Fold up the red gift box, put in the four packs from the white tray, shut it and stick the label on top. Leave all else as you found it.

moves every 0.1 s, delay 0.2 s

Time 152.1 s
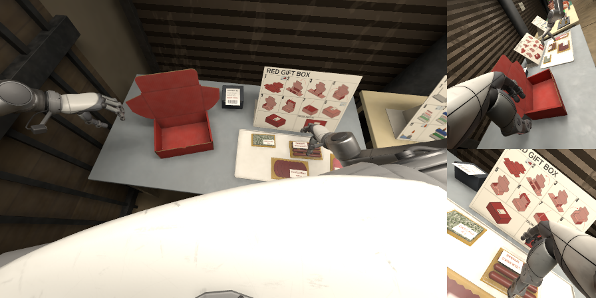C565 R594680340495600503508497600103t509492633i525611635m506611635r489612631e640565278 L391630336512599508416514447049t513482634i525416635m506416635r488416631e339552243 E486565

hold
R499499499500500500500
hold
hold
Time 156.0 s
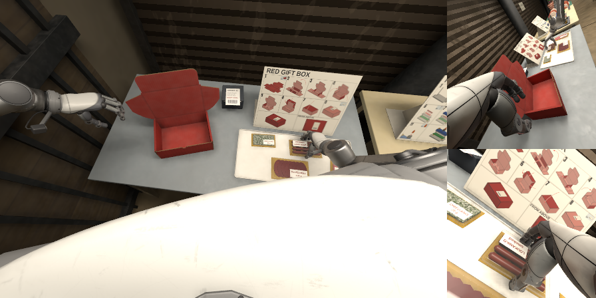C565 R595694340496600503508497600084t511501634i525602636m506602636r489602631e637576278 L391630336512599508416514447049t513482634i525416635m506416635r488416631e339552243 E486565

R488469501t499519500e504477509
R475470502t499519500r500497500e500484513
R462473504500499500500t499519500e496494516
R452475506500498500500t499519500e493503518
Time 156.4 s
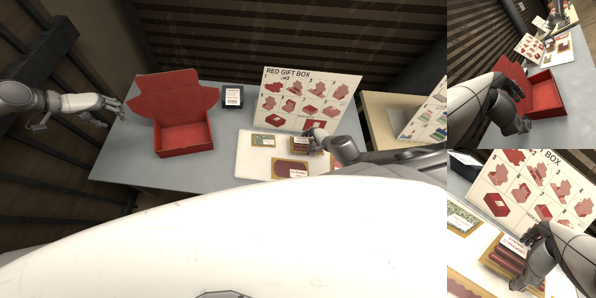C565 R590682341496600503508497600084t511501634i525602636m506602636r489602632e638568281 L391630336512599508416514447049t513482634i525416635m506416635r488416631e339552243 E486565

R447479506500498500500t498519500e490511520
R446481506500498500500t498519500e487517521
R446484506500498500500t498519500e484522522
R445487506500498500500t498519500e480526524
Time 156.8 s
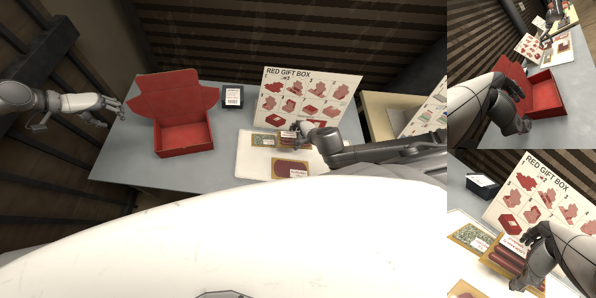C565 R569673344496600503506497600084t511501634i525602636m506602636r489602631e635572288 L391630336512599507416514447049t513482634i525416635m506416635r488416631e339552243 E486565

R444489506500497500500t498519500e475529526
R443491507t498519500e471531527
R444492507500498500500t498519500e468531527
R443491506501498500500t498518500e464529528
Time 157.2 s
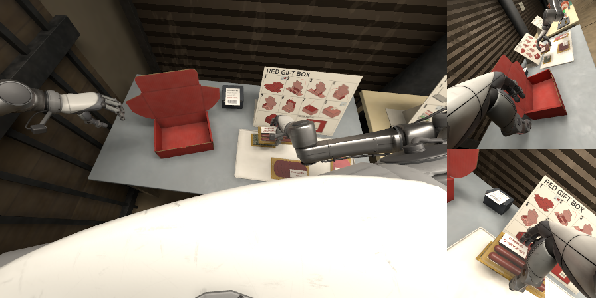C565 R545669347496600503503498600084t511501634i525602636m506602636r489602631e625584299 L391630336512599508416514447049t513482634i525416635m506416635r488416631e339552243 E486565

R443491506501498501500t497518500e461528528
R444492507500498501500t497519500e458526527
R445492507500498500500t497519500e456523526
R445491507500498500500t497519500e453520525
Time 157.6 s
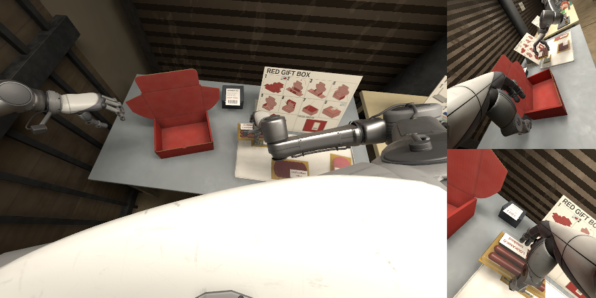C565 R521666350495600503500497600084t511501634i525602636m506602636r489602631e609596310 L392630336512599507416514447049t513482634i525416635m506416635r488416631e339552243 E486565

R444491506500498500500t497519500e451517524
R444492506501497500500t497519500e449515522
R444493505501497500500t497519500i500490501e448512520
R445495504500497501500t496518500e448510517
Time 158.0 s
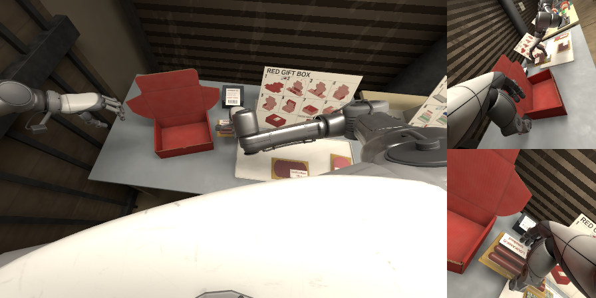C565 R497663353496600503497497600084t511501634i525602636m506602636r489602631e589604320 L392630336512599508416514447049t513482634i525416635m506416635r488416631e339552243 E486565

R445498502500497501500t496518500e449508513
R446501500501496501500t496519500e448507510
R446504498501495500500t496519500e449506507
R446507496500495500500t496519500e449505504
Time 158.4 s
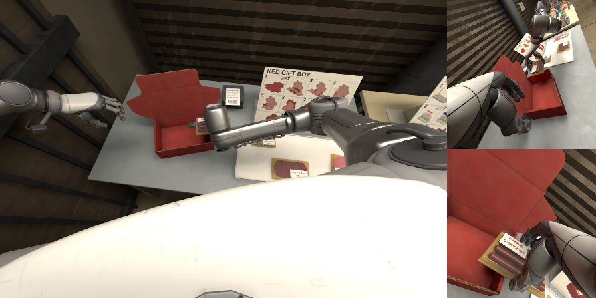C565 R473663354496600502492497600084t511501634i525602636m507602636r489602631e567607325 L392630336512599508416514447049t513482634i525416635m506416635r488416631e340552243 E486565

R446508495500495501500t496518500e450504501
R449510495500494501500t496518500e453503498
R462518497501495501500t496519500e463504495
R476526499t496519500e474506492
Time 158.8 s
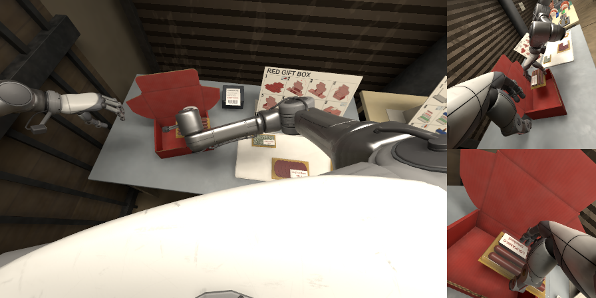C565 R450667352496600501484498599084t510501634i525602636m507602636r489602631e546609326 L392630336512599508416514447049t513482634i525416635m506416635r488416631e340552243 E486565

R489533501t496518500e483509490
R496536502t495518500e488510488
R499538502t495518500e489510487
R499536502t495519500
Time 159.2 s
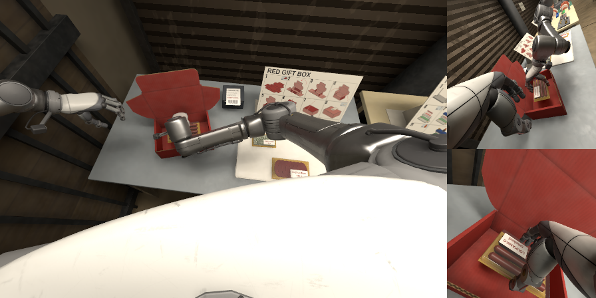C565 R442680353496600502482497598084t510501634i525602636m507602636r489602631e537612322 L392630336512599508416514447049t513482634i525416635m506416635r488416631e340552243 E486565

R501529501t495519500
R502519500t496514500i500492501m500496500
R503509500t499505500i500497500m500499500r500499500
Rt500499500i500501500m500501500r500501500
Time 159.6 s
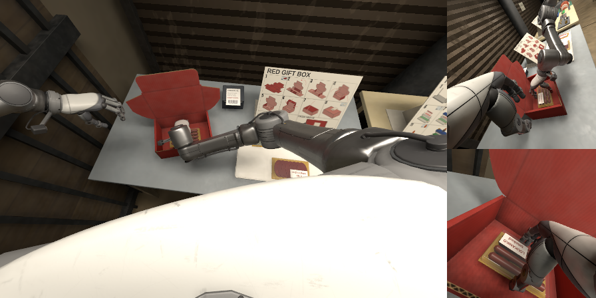C565 R441693354496600502482497598084t510501634i525602636m507602636r489602631e533616317 L392630336512599508416514447049t513482634i525416635m506416635r488416631e340552243 E486565

hold
Ri500501500m500501500r500501500
Rt500501500i500501500m500501500r500501500
R501499499t500499500i500503500m500503500r500503500
Rt499495500i500503501m500507500r500506500
